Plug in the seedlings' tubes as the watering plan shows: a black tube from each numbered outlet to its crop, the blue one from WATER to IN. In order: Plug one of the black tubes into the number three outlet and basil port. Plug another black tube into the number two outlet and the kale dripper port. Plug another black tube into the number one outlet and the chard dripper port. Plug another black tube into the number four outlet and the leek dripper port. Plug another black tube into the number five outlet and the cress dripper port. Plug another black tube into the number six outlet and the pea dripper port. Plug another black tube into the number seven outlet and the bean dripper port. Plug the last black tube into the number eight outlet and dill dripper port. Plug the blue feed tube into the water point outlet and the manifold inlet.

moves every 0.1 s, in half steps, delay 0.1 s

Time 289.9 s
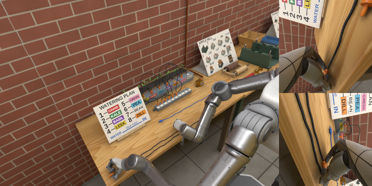C537 R549752464548574548432496574008t517532622i519565624m506547580r489544572e610682470 L427753388441574467553504415005t517465622i519435624m507453580r489456571e529703321

Ri500494500 L503500500t500497499i500504498
Rt500501500i501494500 Lt501488495i502512493m500500497r500500498
Rt500501500i501494499 Lt502480492i504520488r500500497
Rt501509498i502491495m500500499r500500499 Lt502480492i504519489m500500496
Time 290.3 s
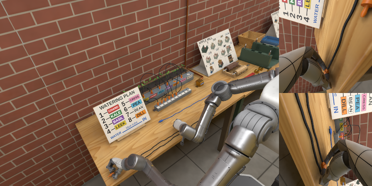C537 R549752465548574548432496574006t516531622i519560625m506547580r489544572e609682470 L427753388441574467553504415002t517463622i519437623m507453578r489456570e529703321

Rt502518495i503484490m500500497r500500497 Lt501483494i503515492m500500497r500500497
Rt502525491i504479485m501500496 Lt502482493i503517491m500500497r500500497
Rt503525491i504481487r500500497 Lt501484494i502515492m500500497r500499497
Rt503525491m500500497r500500497 Lt501485494i502514493m500500497r500499497
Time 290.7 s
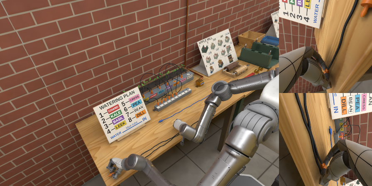C537 R549752465548574548432496574004t517531622i520556623m507547577r489544569e610682470 L427753388441574467553504415001t518462622i519438623m507453575r489456566e529703321

Rt503525491m500500497r500500497 Lt501484494i503515492m500500497r500499497
Rt502525491m500500497r500500497 Lt502482493i504517491m500500497r500499497
Rt502525491m500500497r500501497 Lt502478490i504520488m500500497r500499497
R503498500t502525491m500500497r500501497 Lt502478490m500499497r500499498
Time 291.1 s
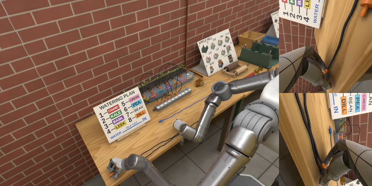C537 R549752465548574548432496574004t517531622i520556623m507547574r489544565e610682470 L427753388442574467553504415001t518463622i519437623m507453571r489455562e529703321

R502492501t502525491m500500497r500501497 Lt502478490r500499499
R498490509t502525490m500500497r500501497 Lt502478491
R493488515t502525490m500501497 Lt502478491
R495498514t502525490r500501499 Lt502478491
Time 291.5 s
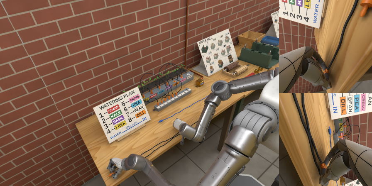C537 R548751466547574548432496574003t517532622i520556623m507547569r489545561e609681471 L427753388442574467553504415002t518462622i520438623m507452568r489454560e529703321

R495508509t502525490m500501499r500501499 Lt502479490
R499512504t502525490 Lt502479490
R502510501t502519494i503485491 Lt502479491
Rt500507498i501495497 Lt502479491
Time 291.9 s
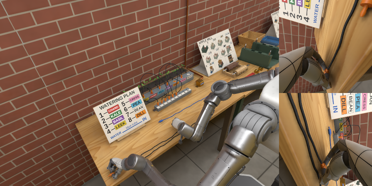C537 R547752468548574548433496574004t517532622i520556623m507548568r489546560e609682470 L427753388441574467553504415002t518462622i520437623m507452568r489454560e529703321

Rt500499500i500501500r500499501 Lt502479491
R503506500 Lt502479491
Rt500499500i500501500 Lt502479491
Rt500499500i500501500 Lt502478491
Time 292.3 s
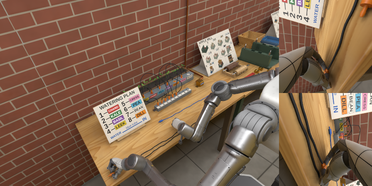C537 R547753468547574548433495574007t516530622i520558622m507548568r489545561e609682470 L427753388441574467553504415002t518462622i520437623m507452568r489454560e529703321

Rt499497500i499503500 Lt502478491
Ri499504501 Lt502478491i503520489
Rt499497501 Lt502479490
Rt499497501i499503501 Lt502478490
Rt500500501i500502502m499499512r500498511 Lt503478490
